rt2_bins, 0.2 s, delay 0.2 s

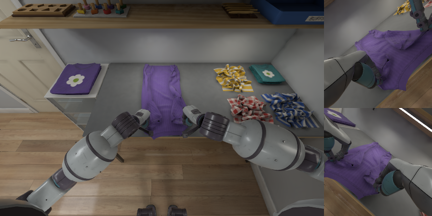R 492 -132 882, 9 2 -100, 98 20 10, 0, tips 19 53 153, 31 61 154, 6 63 155. L 504 95 824, 1 -1 -100, -98 20 -1, 0, tips 24 -49 154, 27 -69 154, 10 -64 156. Base. Head 0 54. Camera 155 0 1488, 58 0 -81, 0 -100 0

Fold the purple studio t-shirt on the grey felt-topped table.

0 128 128 128 128 128 128 255 128 128 128 128 128 128 128 128 128 128 128 138 128 128 128 255 128 128 128 128 128 128 128 128 128 128 128 128 128 128
